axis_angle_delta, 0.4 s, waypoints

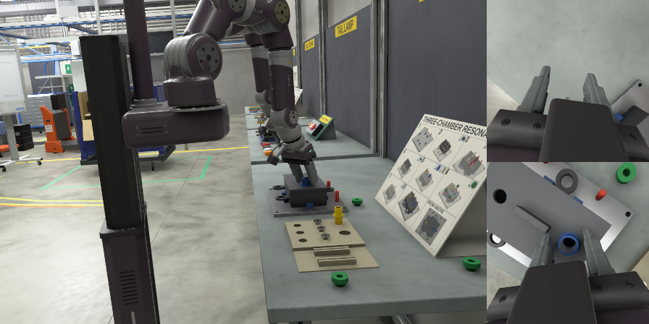R 397 19 92, 36 22 -91, 53 -85 0, 44. L 450 361 133, 38 17 -91, 40 -92 0, 50. Base. Camera -23 -1097 410, 19 96 -21, 98 -21 -7

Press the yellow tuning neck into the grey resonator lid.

right position: 0.0 -1.0 3.1; rotation: -0.03 0.03 -1.00 1.5
left position: 0.0 0.0 0.0; rotation: 0.99 0.12 0.02 0.1
base: 0.0 0.0 0.0
